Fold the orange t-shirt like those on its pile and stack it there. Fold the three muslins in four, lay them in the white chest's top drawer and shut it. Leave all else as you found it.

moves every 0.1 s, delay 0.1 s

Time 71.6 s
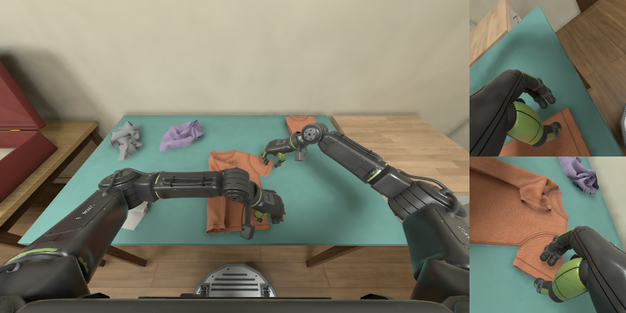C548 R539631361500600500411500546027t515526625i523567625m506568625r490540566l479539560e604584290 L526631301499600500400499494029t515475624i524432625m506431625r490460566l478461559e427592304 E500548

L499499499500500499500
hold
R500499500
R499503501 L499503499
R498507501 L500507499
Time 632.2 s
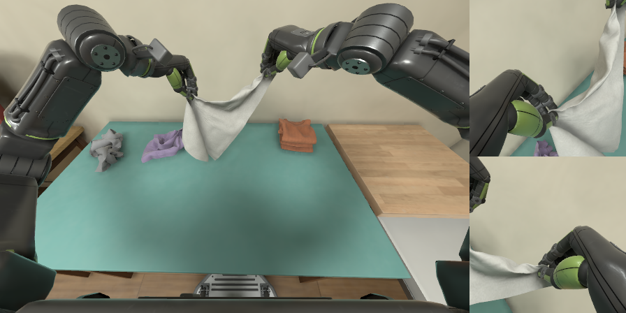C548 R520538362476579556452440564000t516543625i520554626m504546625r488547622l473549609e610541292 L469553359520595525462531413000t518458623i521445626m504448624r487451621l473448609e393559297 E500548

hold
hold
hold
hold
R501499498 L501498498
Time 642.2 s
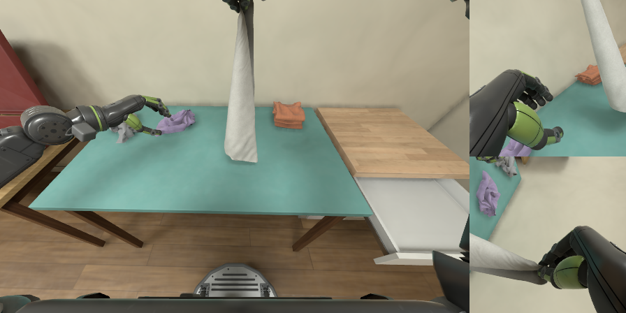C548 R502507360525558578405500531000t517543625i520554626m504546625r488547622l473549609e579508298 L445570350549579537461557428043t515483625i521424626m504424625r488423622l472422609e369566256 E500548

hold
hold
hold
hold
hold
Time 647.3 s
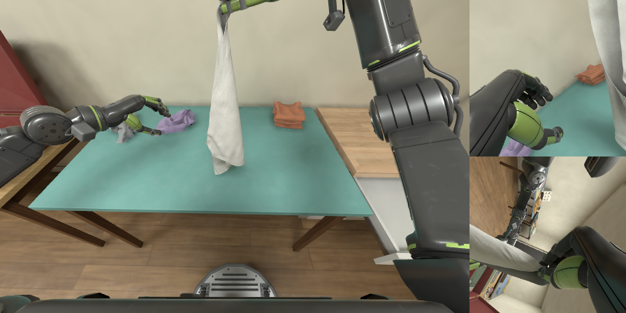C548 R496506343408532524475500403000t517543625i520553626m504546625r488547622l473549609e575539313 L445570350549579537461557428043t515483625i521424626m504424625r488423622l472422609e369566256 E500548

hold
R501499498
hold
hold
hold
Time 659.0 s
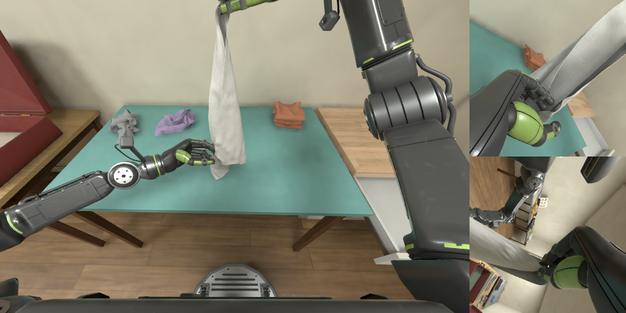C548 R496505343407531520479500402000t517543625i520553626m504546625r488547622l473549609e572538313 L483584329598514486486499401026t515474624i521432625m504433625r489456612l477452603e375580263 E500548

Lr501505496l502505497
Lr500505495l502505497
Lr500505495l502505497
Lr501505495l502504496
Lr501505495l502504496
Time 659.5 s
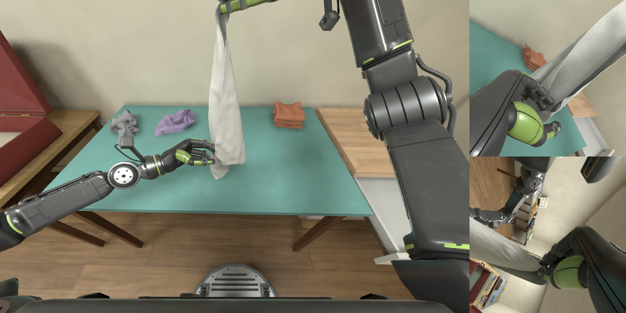C548 R496505343407531520479500402000t517543625i520553626m504546625r488547622l473549609e572538313 L483584329598514486486499401026t515474624i521432625m504433625r490464605l479459598e375580263 E500548

Lr501504495l503504496
Lr501504495l503504496
Lr501504495l503504496
Lr500504495l503504496
Lr500504495l503503496
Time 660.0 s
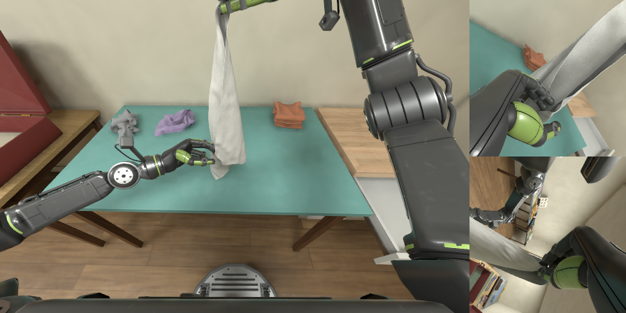C548 R496505343407531520479500402000t517543625i520553626m504546625r488547622l473549609e572538313 L483584329598514486486499401026t515474624i521432625m504433625r491471598l481466592e375580263 E500548

Lr500504494l503503496
Lr500503494l503503495
Lr500503494l503503495
Lr500502495l504503495
Lr500501496l504502496
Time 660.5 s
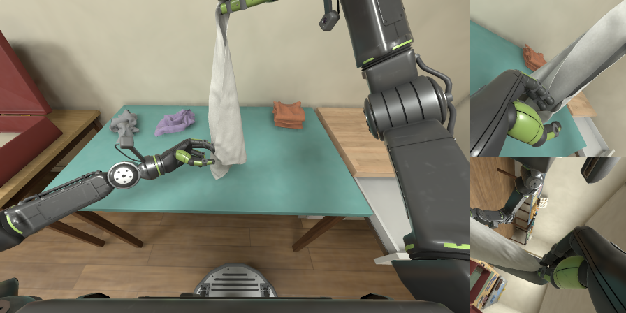C548 R496505343407531520479500402000t517543625i520553626m504546625r488547622l473549609e572538313 L483584329598514486486499401027t515474624i521432625m504433625r492476589l481471586e375580263 E500548

Ll503501497
Lr500500498l503500497
Lr500500498
Lr500500498l503500498
L501497499501501500500r500499498l503500497
L500495500501503500500
L500493502500504500500r499499498
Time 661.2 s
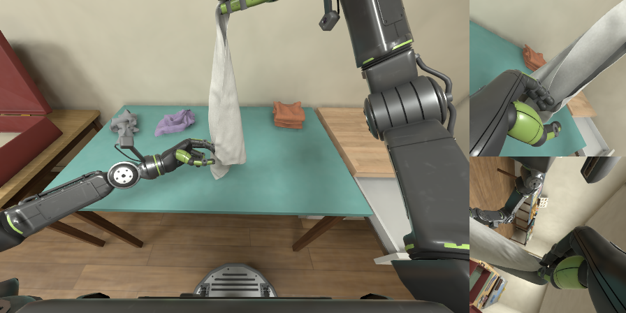C548 R496505343407531520479500402000t517543625i520553626m504546625r488547622l473549609e572538313 L483584329598514486485500401027t515474624i521432625m504433625r493477583l482473581e375581263 E500548

L500493502500505500500r499499498l503500498
L501494501500505500500l503500498
L501496500500505500500r499499498l503500498
L502497500501505500500r499499498l503500498
L504498499501504500500l503499498
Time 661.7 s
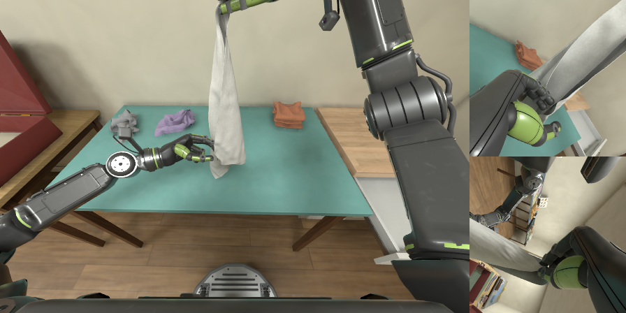C548 R496505343407531520479500402000t517543625i520553626m504546625r488547622l473549609e572538313 L483581330596514477477500403027t515474624i521432625m504433625r492476580l482473578e377585264 E500548

L506499499500503500500r500499498l503499498
L508499499500503500500r500499498l503499498
L507499499500503500500r500499498l503500497
L505499499r499499498
L503499499r499499498l502500497
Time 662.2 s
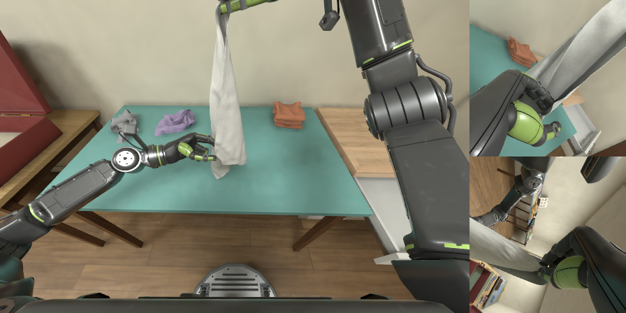C548 R496505343407531520479500402000t517543625i520553626m504546625r488547622l473549609e572538313 L485581330595514471471501404027t515474624i521432625m504433625r493475577l482473576e380588267 E500548

Lr499499498
Lr499499498l502499498
L501499499r499499498l502499498
Lr499499498l502499498
Lr500499498l502499498
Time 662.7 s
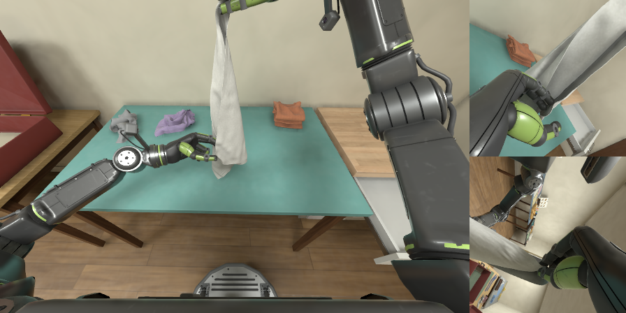C548 R496505343407531520479500402000t517543625i520553626m504546625r488547622l473549609e572538313 L486581330594514470470501405027t515474624i521432625m504433625r492474573l482473573e380588268 E500548

Lr500499498l502499498
L503499498l502499498
L505500498r499499498l502499497
L506500498500501501500
L506500498r499499498l502499497
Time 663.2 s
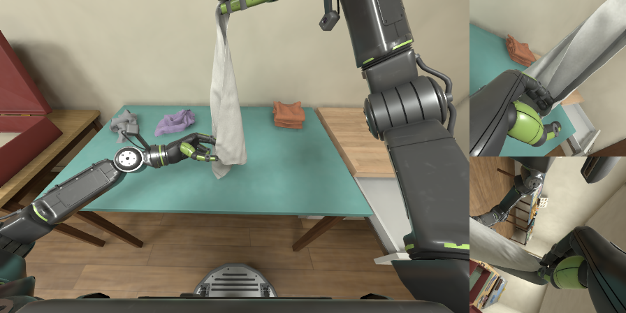C548 R496505343407531520479500402000t517543625i520553626m504546625r488547622l473549609e572538313 L487581330594514470470501405027t515474624i521432625m504433625r492473570l482472570e381588268 E500548

L507501498
L507501498r499499499l502499497
L505500498r499499499
Lr499499499
L502499499r499498499l501499498
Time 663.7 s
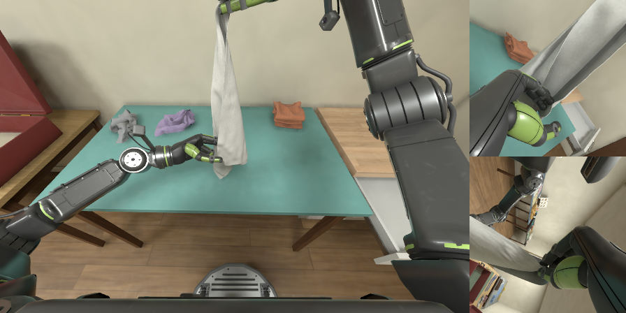C548 R496505343407531520479500402000t517543625i520553626m504546625r488547622l473549609e572538313 L490582329594514469469500405027t515474624i521432625m504433625r492471567l481471567e382588270 E500548

Ll501499498
Lr499498499l501499498
Lr500499499l502499497
Lr500499498
Lt500498500i500502500m500502500r500500505l502500503
Lt500495500i500505500m500505500r498494539l500493531
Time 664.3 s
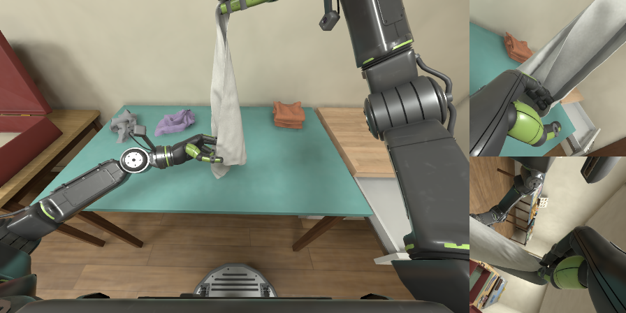C548 R496505343407531520479500402000t517543625i520553626m504546625r488547622l473549609e572538313 L490582329594514469469500405027t515474624i521432625m504433625r491469564l481469563e382589270 E500548

Lr496473557l491475545
Lt500496500i500505500m500505500
Lt500496500i500505500m500505500r498479521l493482517
Li500505500m500505500r499497504l498497503
Lt500496500i500505500m500505500r500503501l500503501
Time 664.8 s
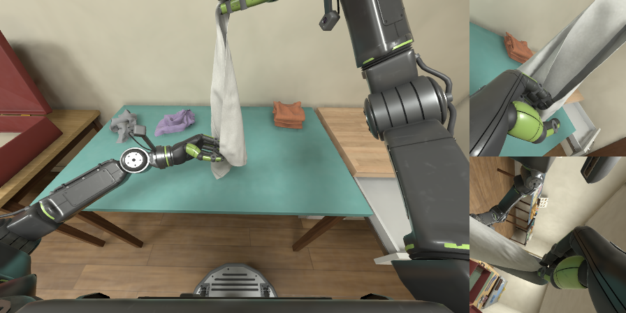C548 R496505343407531520479500402000t517543625i520553626m504546625r488547622l473549609e572538313 L490582329594514469469500405015t515469624i521439625m504439625r488444621l472446609e382588270 E500548

Lt500494500i500505500m500505500r500504500l501505500
Li500505500m500505500r500505500
Lt500495500i500505500m500505500r500505500
Lt500495500i500506500m500505500r500505500l500501500
Lt500495500i500506499m500505500
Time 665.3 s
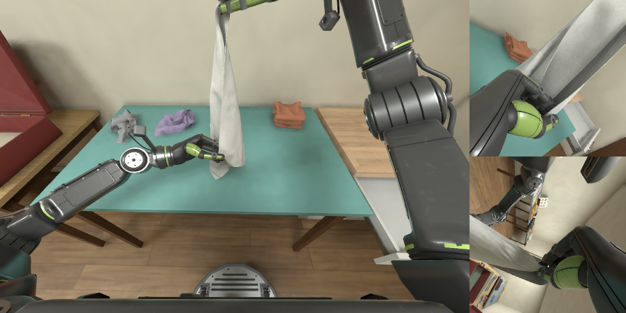C548 R496505343407531520479500402000t517543625i520553626m504546625r488547622l473549609e572538313 L490582329594514469469500405001t515462624i521446626m504446625r488450622l473451609e382588270 E500548

Lt500493500i500507499m500506500
Li500505498m500503499
Lt500488496i499508497m500504497
Lt501480493i499511496m501506497
Lt502475490i498512495m501507496
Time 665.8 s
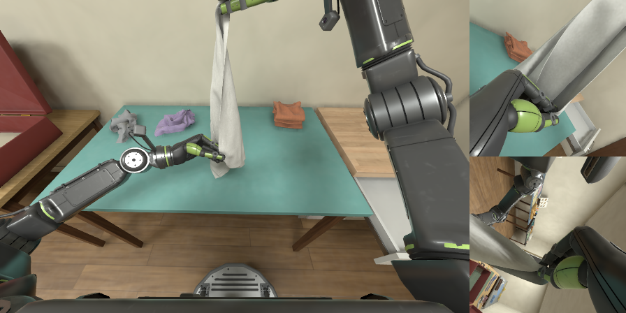C548 R496505343407531520479500402000t517543625i520553626m504546625r488547622l473549609e572538313 L490582329594514469469500405000t515463626i521449626m504450627r488453621l472451609e382588270 E500548

Lt502475491m501506497
hold
hold
hold
hold
hold
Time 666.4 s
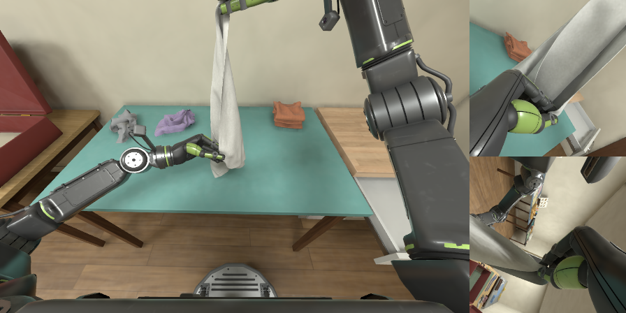C548 R496506343407531520479500402000t517543625i520553626m504546625r488547622l473549609e572538313 L490582329594514469469500405000t514461626i519448626m504451625r488453621l472451609e382588270 E500548

hold
hold
hold
hold
hold
R503500498498502498500 L497495500502500502500
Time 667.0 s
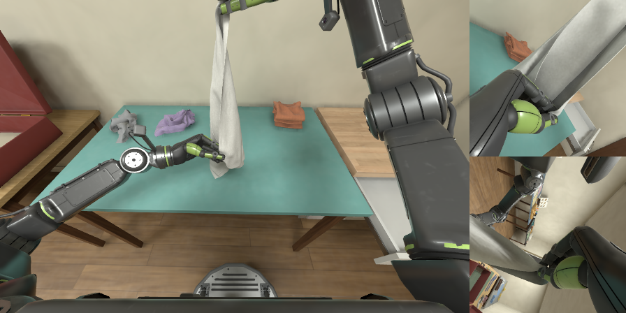C548 R496505343407531520479500402000t517543625i520553626m504546625r488547622l473549609e572538313 L490582329594514469469500405000t514461626i519448626m504451625r488453621l472451609e382588270 E500548

R506501499496505496500 L493491501505499505500
R509502499494509493500 L490487502508499507500
R510503498491511492500 L488485502510500509500
R511504498491512492500e518495494 L487484503511499509500
R511505499491512492500 L487484504511499509500
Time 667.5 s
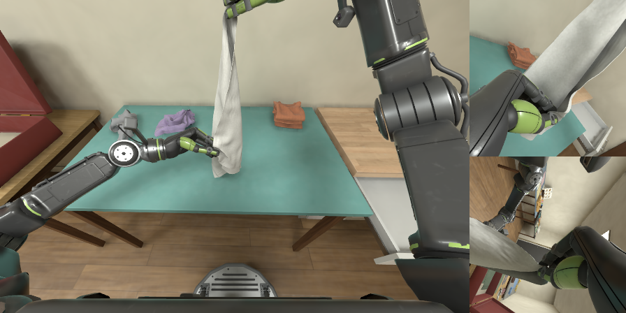C548 R499507343413542527467493406000t517543625i520553626m504546625r488547622l473549609e577538312 L486578331592527472469507405000t514461626i519448626m504451625r488453621l472451609e379583270 E500548

R511504499491513493500 L487484503511499509500
R510505499491513493500 L487484503510498509500
R510504499491513494500 L488484503510498509500
R510504499491514495500 L489484503510498509500
R511505499491514496500 L489485503509498509500
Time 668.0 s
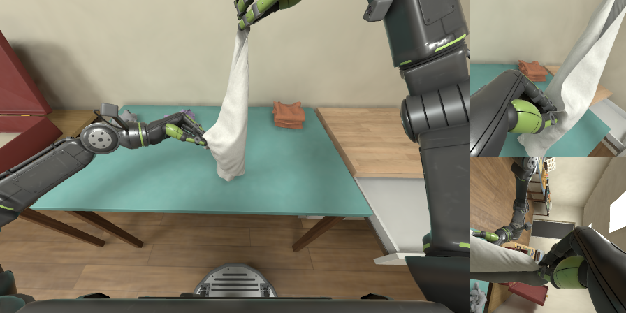C548 R505511344428559538444483419000t517543625i520553626m504546625r488547622l473549609e586536308 L478571333587547483470521407000t514461626i519448626m504451625r488453621l472451609e375574269 E500548

R511505499491514497500 L489485502509498509500
R510505499491515497500 L490485502509498508500
R510504499492515498500e516496490 L491485503508498508500
R510504499492515499500e516497489 L492485503508498507500e498488500
R510505500492515499500e515498490 L492485502508497507500e498489500
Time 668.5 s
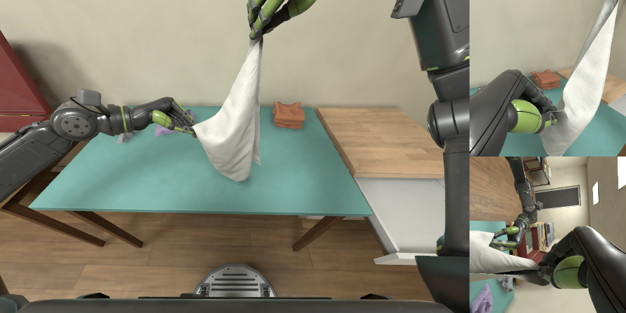C548 R510515344444570545423475442000t517544625i520554626m504546625r488547622l473549609e595536303 L471564336578562495469532410000t514461626i519448626m504451625r488453621l472451609e373568268 E500548

R510505500492515500500e514499490 L493486502507497507500e499492500
R510505499492515501500e515500489 L494487502507498507500
R510504499492515502500e514499489 L494487502507498506500
R509504500492515502500 L494486502507497506500
R509504500493515503500 L495486502506497506500
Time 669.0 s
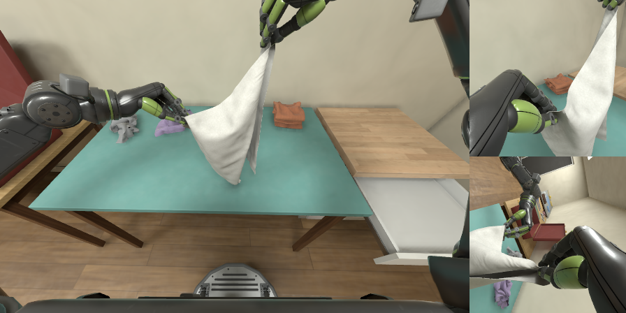C548 R516518345457577547410468471000t517544625i520554626m504546625r488547622l473549609e603535297 L467557338569572508469540414000t514461626i519448626m504451625r488453621l472451609e372563268 E500548

R509505500493515503500 L495487502506498505500
R510505499493514504500 L496488503506498505500
R509505499494514505500 L497487503506497505500
R509504500494514505500 L498488502505497505500
R509504500494514505500 L498488501505497504500
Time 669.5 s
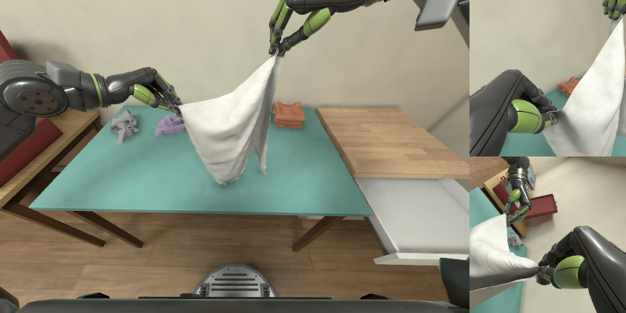C548 R521522346464581547408460499000t517544624i520554626m504546625r488547622l473549609e610536291 L464551341562576519469546417000t514461626i519448626m504451625r488453621l472451609e373561269 E500548

R509504500494514506500e511498486 L497488502505498504500
R509504499494514507500 L497488502505498504500
R510504499495514507500 L498488502505497504500
R509505500495513507500 L499488502505497504500
R509504500495513507500 L500489502505498504500
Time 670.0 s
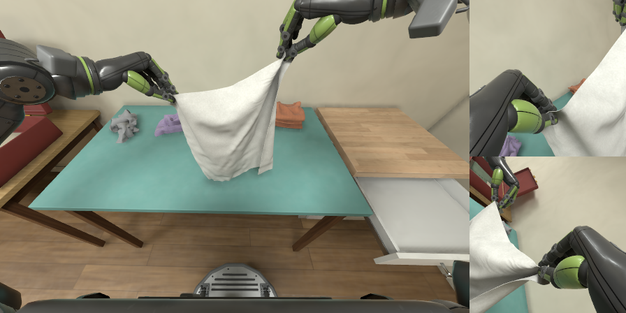C548 R526524346468582547419451531000t517544624i520554626m504545625r488547622l473549609e616535284 L462544343553579530469552420000t514461626i519448626m504451625r488453621l472451609e373559272 E500548

R509504500495513508500 L499489502504498503500
R508504500496512508500 L499489502504498503500
R508504499496512508500 L500489502504497503500
R508504499496512508500 L500490502504497503500
R509505500496511508500 L500489501504498502500
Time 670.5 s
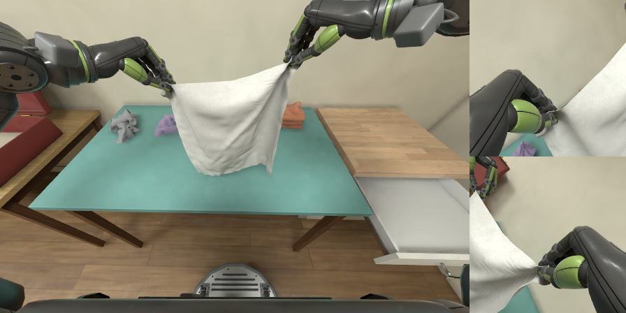C548 R530527347466582547437443553000t517544624i520554626m504545625r488547622l473549609e621537278 L461539345547579539469556423000t514461626i519448626m504451625r488453621l472451609e375557275 E500548

R509504500496511509500 L500490501504498502500
R508504499496511509500 L500489502504497502500
R508504499497511509500 L500490502503497502500
R507504500497510509500 L500490501503498502500
R506503499498507507500 L500492501503498502500
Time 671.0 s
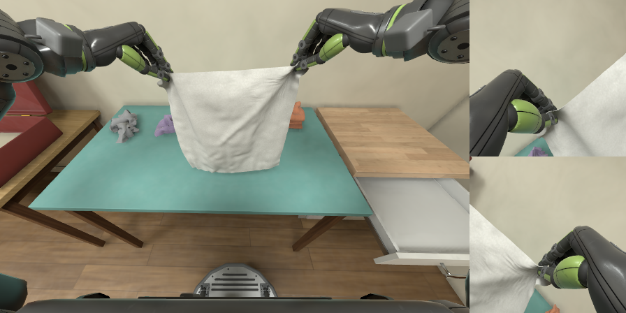C548 R535530348463579548460439568000t517544624i520554626m504545625r488547622l473549609e624539274 L460534347541578546470560425000t514461626i519448626m504451625r488453621l472451609e377555278 E500548

R504502499499505504500 L500495500
R502500499500503502500 L500497499501499501500
R500499499500501501500
L500499499
hold
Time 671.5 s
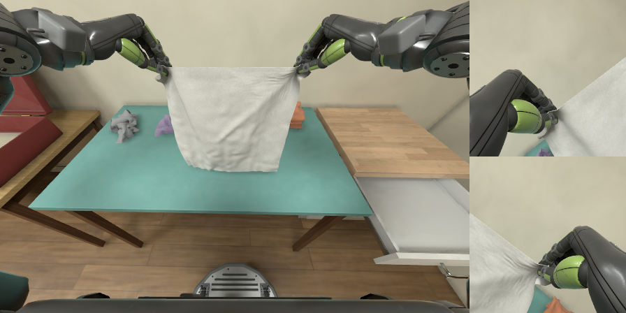C548 R537531348461577550471438573000t517544624i520554626m504545625r488547622l473549609e625541272 L460531348538578550471561427000t514461626i519448626m504451625r488453621l472451609e377554280 E500548

R500499498
hold
L499499498
hold
L499499499
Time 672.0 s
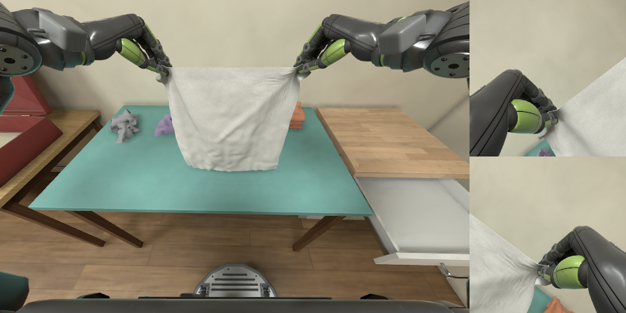C548 R537531348461577550471438573000t517544624i520554626m504545625r488547622l473549609e625541272 L460531348538578550471561427000t514461626i519448626m504451625r488453621l472451609e377554280 E500548

hold
hold
hold
hold
hold
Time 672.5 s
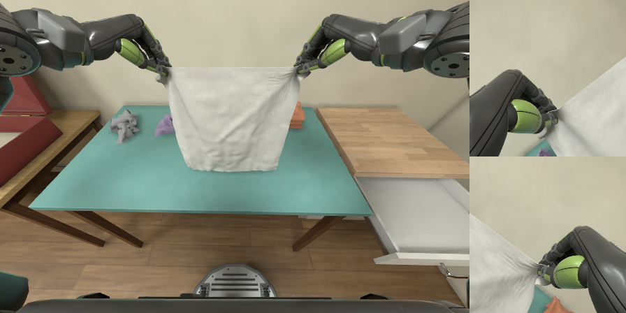C548 R537531348461577550471438573000t517544624i520554626m504545625r488547622l473549609e625541272 L460531348538578550471561426000t514461626i519448626m504451625r488453621l472451609e377554280 E500548

hold
R500499499
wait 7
B499503495
B498507487
B497512479
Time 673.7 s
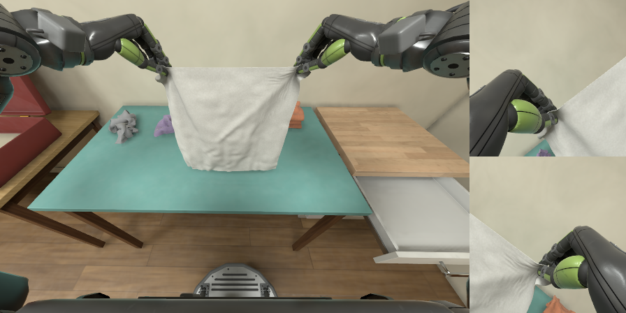C548 R537532348460577550471438573000t517544624i520554626m504545625r488547622l473549609e624541272 L460531348538578550471561426000t514461626i519448626m504451625r488453621l472451609e377554280 E500548

B496517471
B496522463
B495526455
B494530448
B493534442
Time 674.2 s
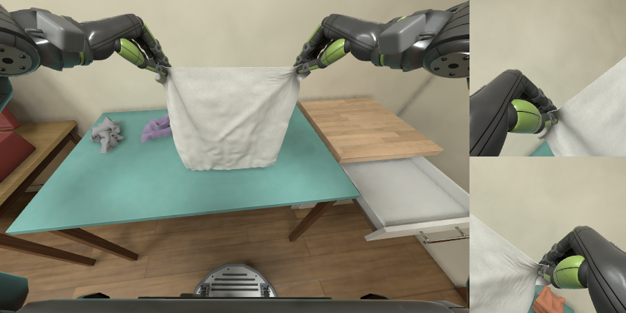C548 R536531348461577550471438573000t517544624i520554626m504545625r488547622l473549609e625540275 L460531348538578550471561426000t514461626i519448626m504451625r488453621l472451609e378554277 E500548

B493537437
B493539431
B493542427
B493544424
B492545422
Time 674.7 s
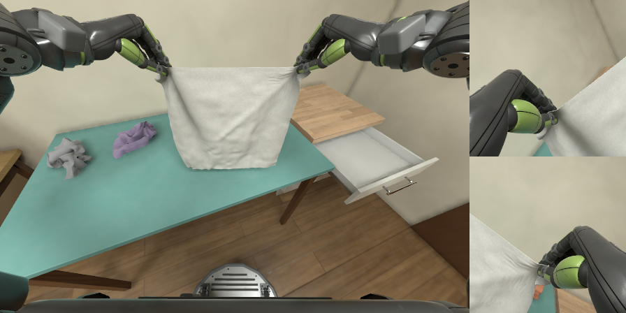C548 R537531348460577550471438573000t518544624i520554626m504545624r488547622l473549609e625541277 L460531348538578550471561427000t514461626i519447626m504451625r488453621l472451609e378554277 E500548

B492546420
B492547419
B492547419
B492546420
B492545422
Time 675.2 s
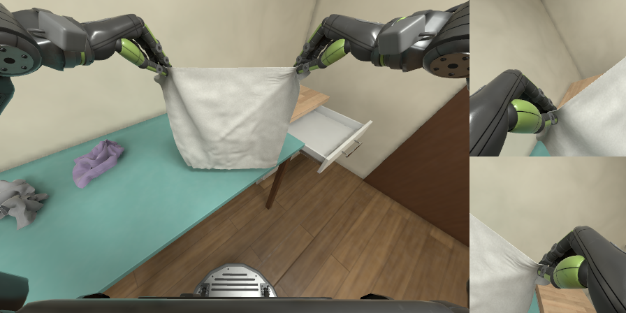C548 R537531348460577550471438573000t518544624i520554626m504545624r488547622l473549609e626541277 L460531348538578550471561427000t514461626i519447626m504451626r488453621l472451609e378554277 E500548

B492544425
B493542429
B493539433
B493536438
B494533443
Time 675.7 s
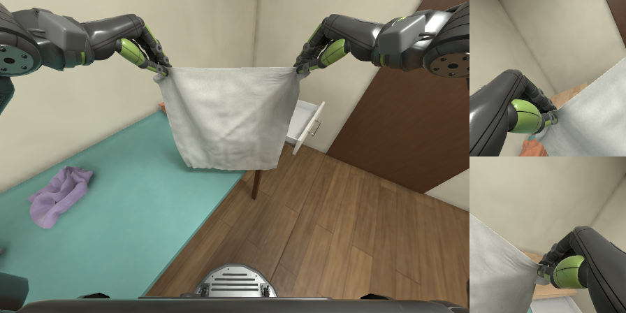C548 R537531348461577550470438573000t518545624i520554626m504544624r488547622l473549609e626541276 L460531348538578550471561426000t514461626i519447626m504451626r488453621l472451609e379554278 E500548

B495528450
B495524457
B496520465
B497516473
B497511481
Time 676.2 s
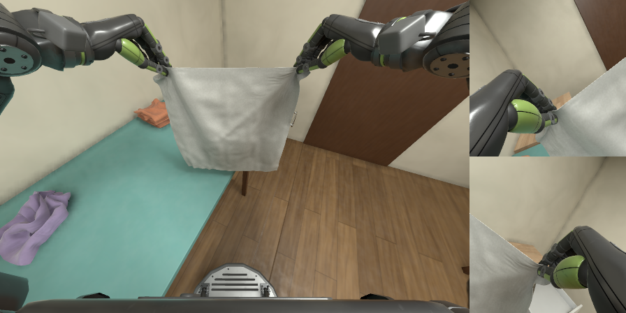C548 R537531348461577550470438573000t518545624i520554626m504544624r488547622l473549609e625541274 L460531348538578550471561427000t514461626i519447626m504451626r488453621l472451609e378554279 E500548

B498506489
hold
hold
hold
hold
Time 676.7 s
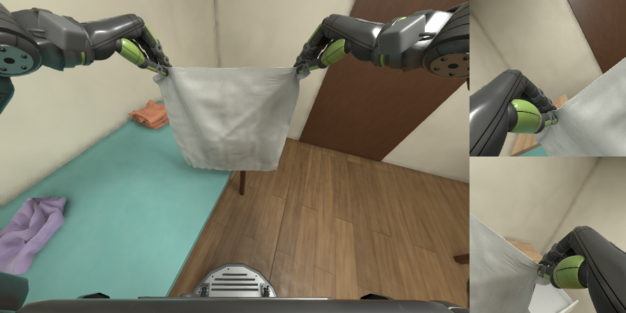C548 R537531348461577550471438573000t518545624i520554626m504544624r488547622l473549609e624541272 L460531348538578550471561427000t514461626i519447626m504451626r488453621l472451609e377554280 E500548

hold
hold
R494499495 L494499498
R487499491499501500500 L488499497499500500500
R479499487 L482500497499499500500
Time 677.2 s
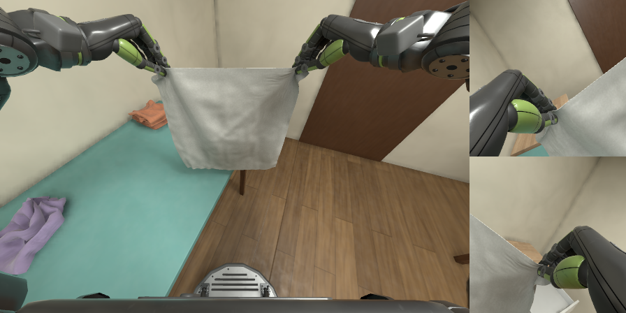C548 R535532347461577550471438573000t518545624i520554626m504544624r488547622l473549609e624540273 L458532348538578550471561426000t514461626i519447626m504451626r488453621l472451609e377554279 E500548

R474500484499501499500 L478500496499499501500
R473500484498501499500 L476500496498499501500
R473499484498501499500 L476500496498499501500
R474500483498501499500 L476500496498499500500
R474500483498501499500e483484517 L477500496498499500500
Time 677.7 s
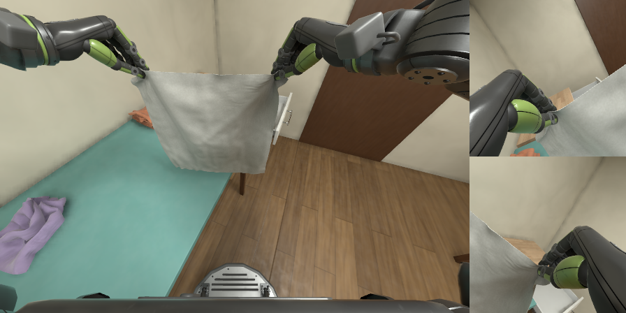C548 R521532339463579548471441575000t518545624i520554627m504544624r488547622l473549609e618535281 L446532346536580548471558424000t514461626i519447626m504451626r488453621l472451609e372554270 E500548

R474500483498501499500e481482516 L477500496498499501500
R474500484e479483516 L477499496499499501500
R474500483499501499500 L477500496499498501500
R474499483498501499500 L477500496498498501500
R475500483498501500500 L477500496
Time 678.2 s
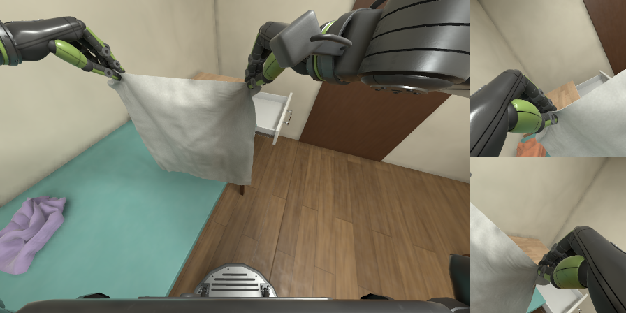C548 R507533330465582546472444578000t518545624i520554627m504544624r488547622l473549609e607526290 L433533344534582546473556421000t514461626i519447626m504451626r488453621l472451609e369553260 E500548

R475500484498501500500 L477499497498499501500
R475500484498501499500 L478499496
R475499483498501499500 L478500496498499501500
R475499482e468480507 L478500496
R475499483499501500500e467480505 L478499496499499500500
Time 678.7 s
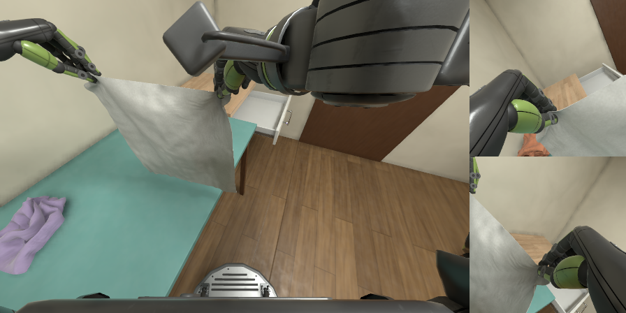C548 R492533321467584544473447580000t518545624i520555627m504544624r488547622l473549609e591517298 L420533343532584544474553419000t514461626i519447626m504451626r488453621l472451609e367552252 E500548

R475500484498502500500 L478499496498498500500
R476501484498501499500 L479500496498498501500
R481500487 L483500497
R488499491499501500500 L489499498
R495499495 L496498498
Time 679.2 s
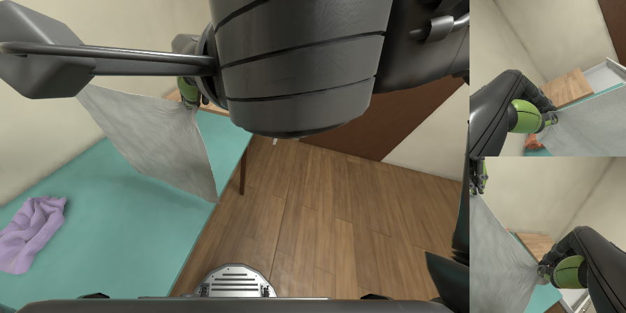C548 R480534314469585542474450582000t518545624i520555627m504544624r488547622l473549609e575508300 L409534342531585543475551417000t514461626i519447626m504451626r488453621l472451609e367551245 E500548

hold
hold
hold
hold
hold
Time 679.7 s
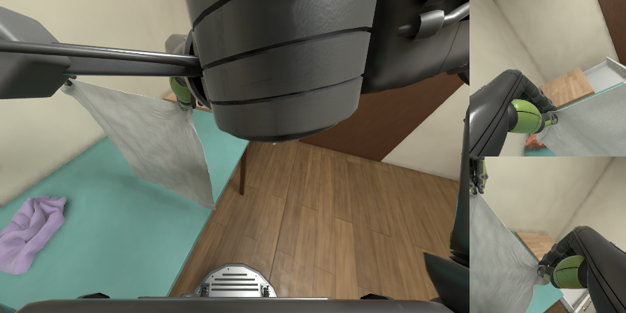C548 R479534313469585542474450583000t518545624i520555627m504544624r488547622l473549609e572507300 L408534342531585543475551417000t514461626i519447626m504451626r488453621l472451609e366551245 E500548

hold
hold
L502498499
hold
hold
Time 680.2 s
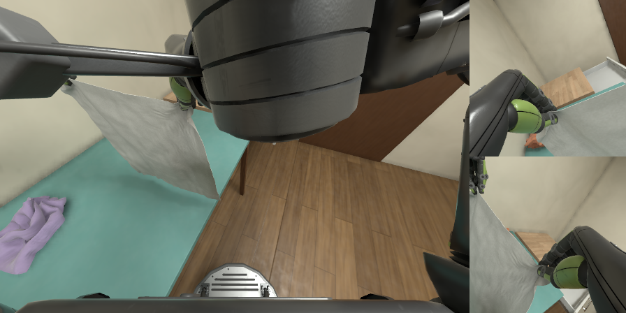C548 R479534313469585542474450583000t518545624i520555627m504544624r488547622l473549609e572507300 L408534342531585543475551417000t514461626i519447626m504451626r488453621l472451609e366551245 E500548

hold
E502502
E520508
E547517
E570525
